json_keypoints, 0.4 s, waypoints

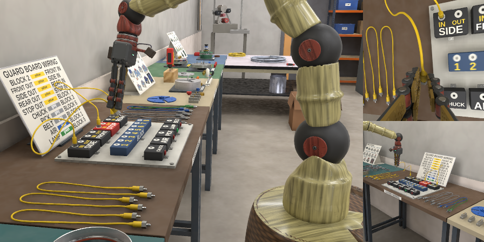R 502 -365 1056, 22 18 -96, -38 -89 -25, 12. Base. Camera 573 812 1322, -22 -94 -27, -97 22 1
{"arm": {"points": [475.6, -386.8, 1171.5, 507.8, -350.6, 1060.5, 495.3, -379.4, 1052.3]}, "base": [0.0, 0.0, 0.000]}

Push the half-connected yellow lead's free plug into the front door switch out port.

{"arm": {"points": [470.8, -495.5, 1157.1, 541.4, -497.6, 1059.6, 534.5, -516.5, 1057.0]}, "base": [0.0, -0.1, 0.000]}
